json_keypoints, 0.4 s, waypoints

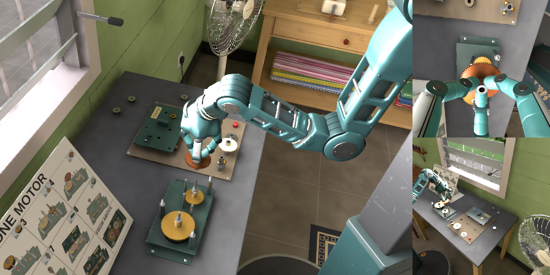R 262 311 178, 0 0 -100, -88 -47 0, 8, tips 0 -12 151, 11 7 151, -10 6 151. Base. Camera -334 617 892, 63 -34 -70, -40 -91 9
{"arm": {"points": [261.3, 310.5, 298.5, 274.4, 317.1, 178.5, 249.4, 303.9, 178.4], "thumb": [0.0, -12.1, 150.6], "index": [11.4, 6.6, 151.1], "middle": [-10.5, 6.0, 150.7]}, "base": [0.0, 0.0, 0.000]}

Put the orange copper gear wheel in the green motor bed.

{"arm": {"points": [193.6, 345.6, 271.5, 201.9, 351.5, 151.5, 185.6, 339.9, 151.5], "thumb": [0.0, 2.1, 142.6], "index": [-8.7, -4.9, 137.5], "middle": [9.1, -5.1, 137.1]}, "base": [0.1, 0.0, 0.000]}
